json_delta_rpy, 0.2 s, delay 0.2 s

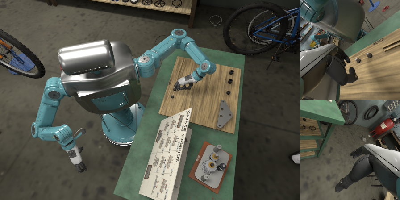R 425 -226 17, -10 0 -100, 100 0 -10, 96, tips 15 -12 123, 21 106 124, 4 106 125. L 201 441 86, 11 -8 -99, 20 98 -6, 10, tips 18 -29 107, 18 -65 108, 6 -44 74. Base. Camera 740 138 1026, -49 8 -87, 26 96 -6

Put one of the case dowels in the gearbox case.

{"left": {"position": {"x": -16.5, "y": -9.6, "z": -7.4}, "rotation": {"roll": -0.1, "pitch": 0.0, "yaw": -5.6}}}
